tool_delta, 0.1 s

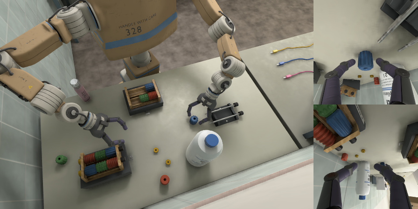R -142 721 221, 64 76 -8, 12 0 99, 40, tips 0 -29 146, 0 28 146. L 195 847 344, -36 84 -41, 75 0 -66, 50, tips 0 34 146, 0 -34 146. Base. Camera 882, 0 90 45, 100 0 0

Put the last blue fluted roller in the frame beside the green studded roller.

R500500500500500500501t500501500i500500500 L500500502500500500499t500500500i500500500 B500500500
